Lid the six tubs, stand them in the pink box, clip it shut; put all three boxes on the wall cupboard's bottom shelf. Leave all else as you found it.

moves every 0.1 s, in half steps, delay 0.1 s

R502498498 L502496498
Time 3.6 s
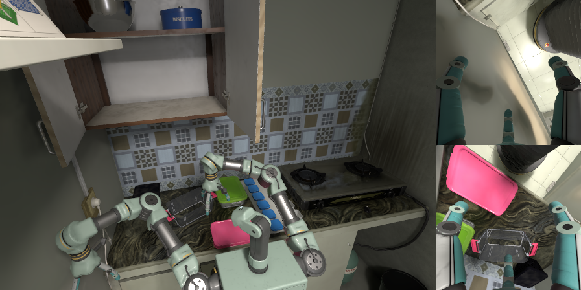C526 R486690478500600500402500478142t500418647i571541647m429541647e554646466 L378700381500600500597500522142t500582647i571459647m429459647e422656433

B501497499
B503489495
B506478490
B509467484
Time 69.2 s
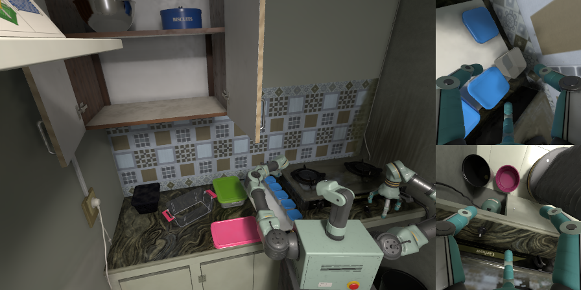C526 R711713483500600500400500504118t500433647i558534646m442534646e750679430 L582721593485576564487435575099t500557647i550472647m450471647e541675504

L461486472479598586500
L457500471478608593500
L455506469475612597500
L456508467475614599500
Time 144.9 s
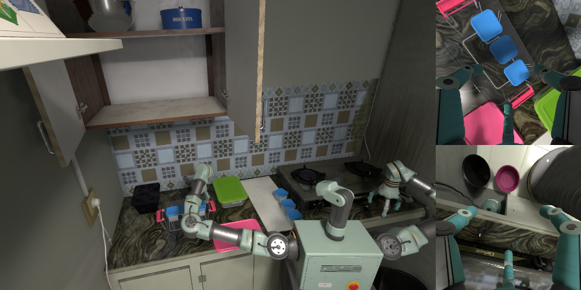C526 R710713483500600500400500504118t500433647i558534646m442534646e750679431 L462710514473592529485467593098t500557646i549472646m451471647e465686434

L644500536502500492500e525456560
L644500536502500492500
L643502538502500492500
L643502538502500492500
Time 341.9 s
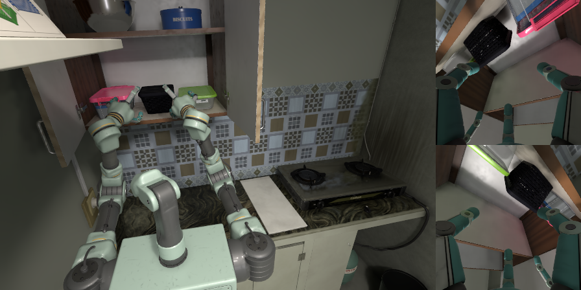C526 R455555483457483589410515459110t500437646i555532646m446532646e498630443 L410555474504483598401486502110t500563647i555468646m446469646e394632426

done
